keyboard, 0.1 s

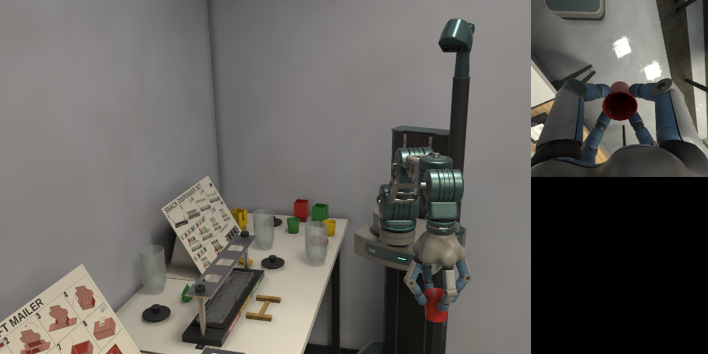R 362 594 1041, 0 100 0, 11 0 -99, 48, tips 0 -34 157, 35 0 157, 0 33 158, -32 0 157. Base. Camera 851, -1 28 96, 100 4 0

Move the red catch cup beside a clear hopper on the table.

> x15 B 0 0 -0.8
